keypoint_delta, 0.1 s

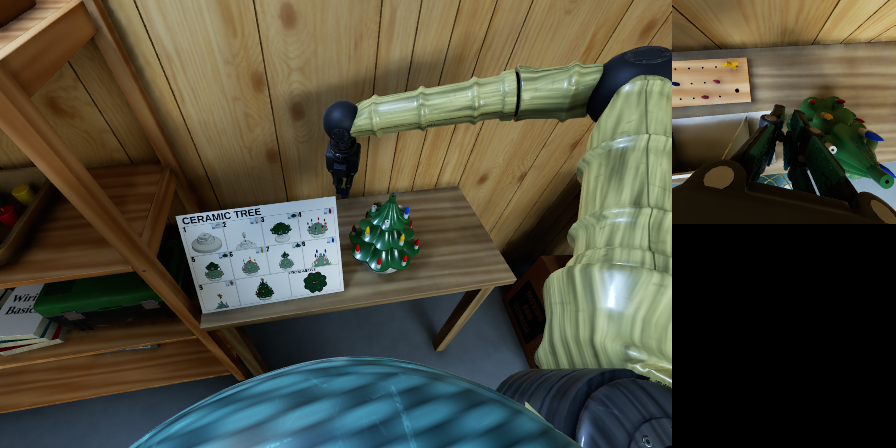R 22 579 646, 3 98 21, 98 1 -19, 11. Base. Head -19 49. Camera 846, 0 76 65, 100 0 0

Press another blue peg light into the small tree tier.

R547486485515500501493500503 B500500500 E501500
